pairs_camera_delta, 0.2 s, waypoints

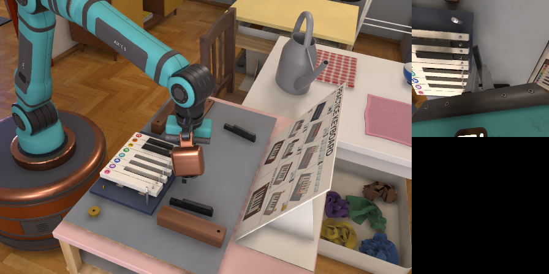R -50 55 938, -8 76 64, 99 10 0, 9. Camera 731, 8 -76 -64

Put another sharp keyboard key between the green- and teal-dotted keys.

position x=-18 y=-24 z=-20 rotation rx=+1.1 ry=-9.9 rz=-8.3 grip=-9
